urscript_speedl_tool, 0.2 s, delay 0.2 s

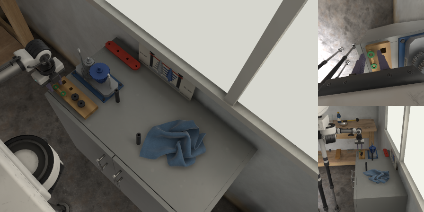R -345 1035 584, -1 100 0, 66 0 75, 34. Base. Camera 1081, 7 90 44, 100 -7 0

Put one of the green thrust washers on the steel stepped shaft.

speedl(in_tool([0.000, 0.000, 0.000, 0.00, 0.00, 0.00]), a=5)
rq_move(254)
set_base([0.000, 0.000, 0.00])
